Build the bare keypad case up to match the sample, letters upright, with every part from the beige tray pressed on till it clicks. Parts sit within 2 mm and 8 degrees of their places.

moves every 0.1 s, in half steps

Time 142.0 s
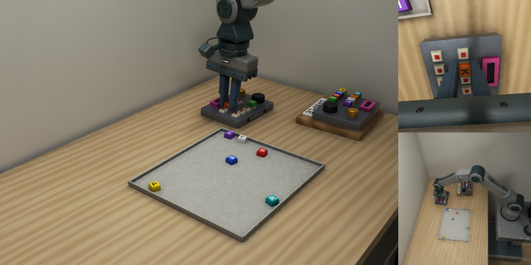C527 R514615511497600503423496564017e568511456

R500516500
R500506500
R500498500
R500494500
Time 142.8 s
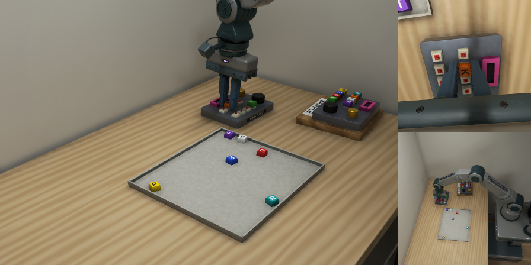C527 R514615511497600502423496564027e568511456

hold
hold
hold
hold
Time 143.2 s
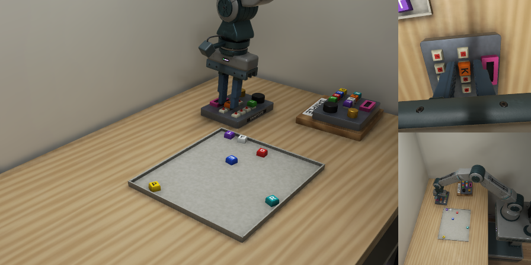C527 R514614511497600503423496564024e569510456

R497480492497502495500
R492464481494504494503
R477466453495508496500
R465482425498512497500e477476453
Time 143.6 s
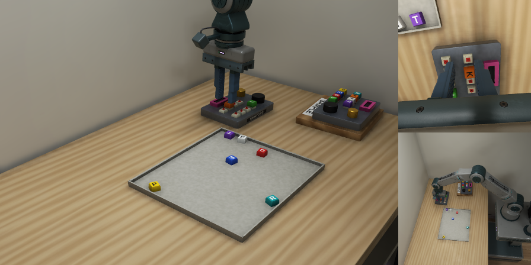C527 R511609504500600500426500567027e568508453

R456494407499514498500e472474442
R453498402500514500500
R456500404500514500500
R456500404500514500500
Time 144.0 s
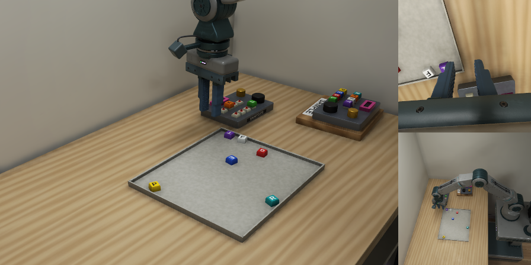C527 R502609484500600500433500575027e562504441

R456500404500516500500
R455500405500516500500
R455498405500514500500
R456500404499514498500
